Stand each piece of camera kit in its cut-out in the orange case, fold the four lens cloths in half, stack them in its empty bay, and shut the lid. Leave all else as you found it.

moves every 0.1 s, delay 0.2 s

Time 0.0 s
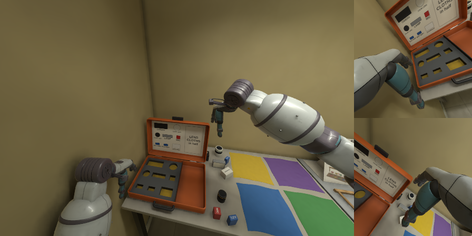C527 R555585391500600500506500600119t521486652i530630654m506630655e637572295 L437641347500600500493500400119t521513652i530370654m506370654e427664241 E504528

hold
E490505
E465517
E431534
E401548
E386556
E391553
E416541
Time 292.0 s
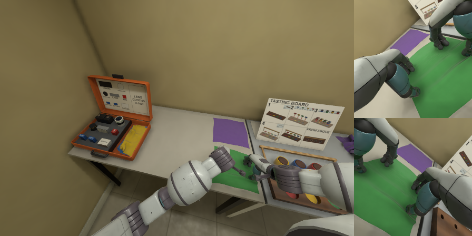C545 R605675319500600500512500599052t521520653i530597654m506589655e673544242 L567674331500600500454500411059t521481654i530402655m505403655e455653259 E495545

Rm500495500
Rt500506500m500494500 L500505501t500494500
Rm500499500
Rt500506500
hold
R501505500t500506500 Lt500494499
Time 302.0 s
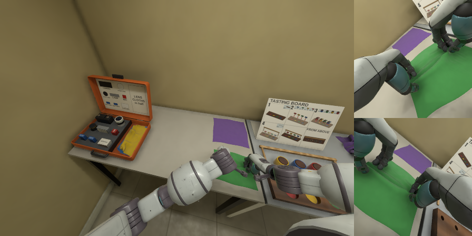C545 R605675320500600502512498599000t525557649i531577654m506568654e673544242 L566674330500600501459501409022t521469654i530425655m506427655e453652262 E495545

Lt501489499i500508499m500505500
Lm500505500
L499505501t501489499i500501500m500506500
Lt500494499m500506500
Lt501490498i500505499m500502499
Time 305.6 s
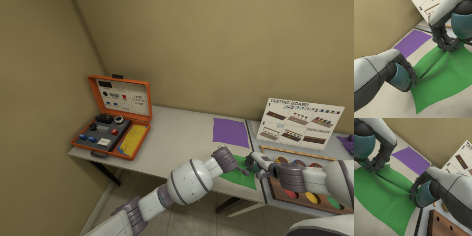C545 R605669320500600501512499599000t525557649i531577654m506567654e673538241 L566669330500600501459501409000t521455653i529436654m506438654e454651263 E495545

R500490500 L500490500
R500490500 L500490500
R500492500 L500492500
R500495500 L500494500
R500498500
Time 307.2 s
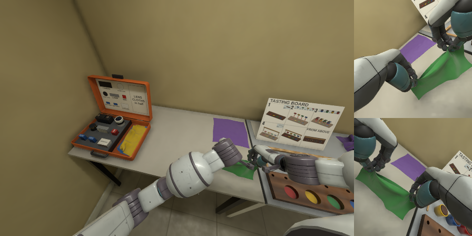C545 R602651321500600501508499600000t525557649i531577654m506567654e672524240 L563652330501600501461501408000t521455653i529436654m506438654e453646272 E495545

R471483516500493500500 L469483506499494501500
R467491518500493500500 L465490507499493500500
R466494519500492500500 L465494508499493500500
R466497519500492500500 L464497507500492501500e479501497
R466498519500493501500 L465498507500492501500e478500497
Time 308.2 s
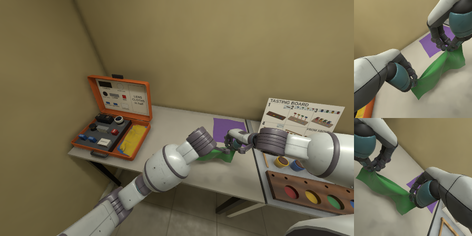C545 R570642338500600500482500598000t525556649i531577654m506567654e669565248 L529643337501600499484500401000t521455653i529436654m506438654e435647269 E495545

R465499519500493500500 L467499506500492501500
R465499519501492500500 L467499505500492500500
R466499519501491500500 L467499505500492500500
R465500518500491500500 L469500504500491500500
R466499518500491500500 L469500504500490501500e492503489
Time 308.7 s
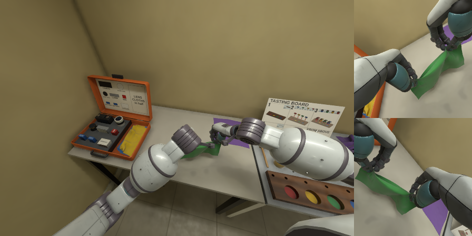C545 R552642348500600500468500595000t525556649i531577654m506567654e658589260 L512642339501600499498500400000t521455653i529436654m506438654e426648265 E495545

R466500519500490500500 L470500502499490501500e494504488
R466500519500490500500 L471500501500490500500
R465500519500490500500e474517530 L472499502500489500500
R465500518500489500500 L472501501500489501500
R465500518501489500500 L473500502500489501500
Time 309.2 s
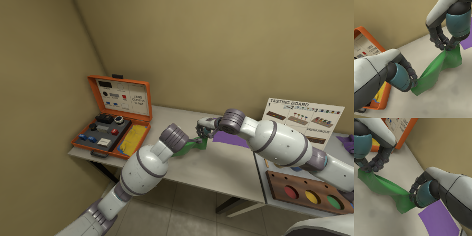C545 R534642357501600499452501588000t525556649i531577654m506567654e645601275 L497642341501600499516499401000t521455653i529436654m506438654e421649259 E495545

R467500516501490500500i499486495 L476501501500489501500
R479499511500494500500 L485499501500493500500
R492500504500497501500 L495499500500497500500
L500500499
L501500499500500501500
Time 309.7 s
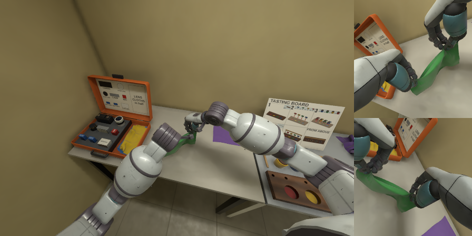C545 R522642364501600499440501580000t525556649i530577654m506567654e635606285 L488642342501600499529499404000t521455653i529436654m506438654e420650256 E495545

R501499500
hold
hold
R500500501 L500501500
L500501500
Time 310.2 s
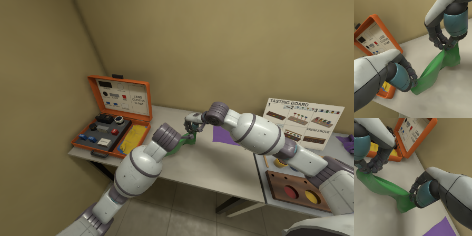C545 R522642364500600500440500580000t525556649i530577654m506567654e635606285 L488642342500600499529499404000t521455653i529436654m506438654e420650257 E495545

hold
hold
hold
R486500507500496499500 L490500501500495500500
R472500513500492499500 L480499501500491500500
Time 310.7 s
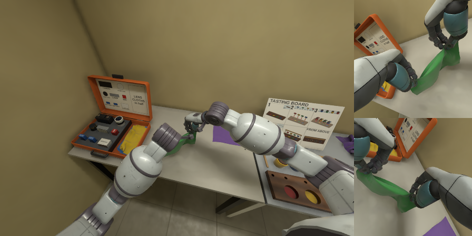C545 R522642364500600500440500580000t525556649i530577654m506567654e635606285 L488643342500600499529499404000t521455653i529436654m506438654e419650257 E495545

R462500517500489500500 L475500502500489500500e493500496
R463500517500489500500 L475500503500489500500e493500497
R464501516500489500500 L476501502500488500500
R464500516500489500500 L478500502500488500500e506505491
R464501515500489500500 L479501502500489501500e523511484
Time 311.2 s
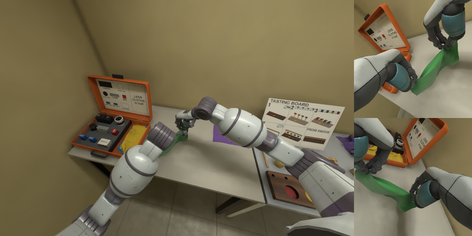C545 R505642371501600499427501569000t525556649i530577654m506567654e622609297 L477643342501600499546499411000t521455653i529436654m506438654e417650254 E495545

R464501515500489501500 L480502502500489501500e534514480
R464503513500488501500 L480503501500488500500e536514480
R463503513500488500500 L481503501500487500500e533510484
R462503512501488500500 L482505501500487501500e530508487
R462505511501488500500 L482505501500487501500e526505489
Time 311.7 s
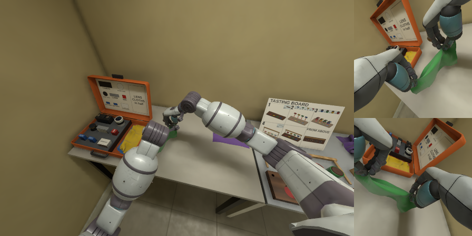C545 R487643378501600499415501552000t525556649i530577654m506567654e605610309 L466643343502600499564498423000t521455653i529436654m506438654e431656246 E495545

R463506511500488500500 L482506501500488501500e521504492
R463505510500489501500 L481505503501488501500e515502495
R462506510500491501500 L478507504500490501500
R462506509500493500500 L474506506500493501500
R462506509501496500500 L470506507500496501500
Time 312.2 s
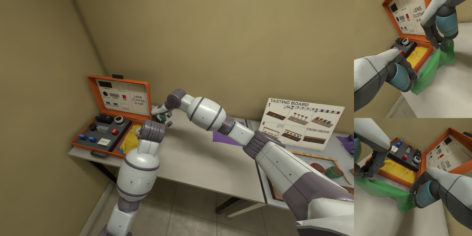C545 R465646384501600499406501533000t525556649i530577654m506567654e587609318 L455647345501600499579498439000t521455653i529436654m506438654e440658242 E495545

R462507508501498500500 L467507508500497500500
R463507509 L464507507
R462506509 L463506508e479498496
R463508508 L462508508e477498495
R463508508 L463508509e479498496
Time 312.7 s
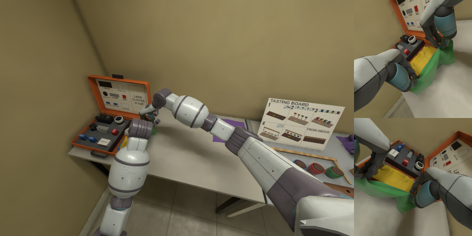C545 R448649388501600499405501530000t525556649i530577654m506567654e568608324 L439650348501600499581498442000t521455653i529436654m506438654e433657241 E495545

R469506508 L469506507
R478504506 L477503505
R487502503 L487502503
R493501501 L494501501
L498500501
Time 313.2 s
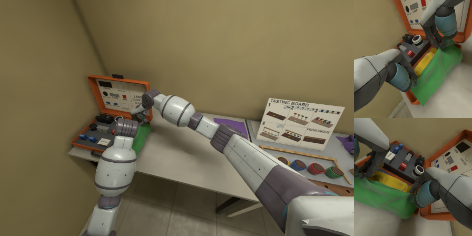C545 R434652391501600500405501530000t525556649i530577654m506567654e554607325 L425653352501600499581498442000t521455652i529436654m506438654e427656240 E495545

L499500500
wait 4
L501499499
hold
R500500499
hold
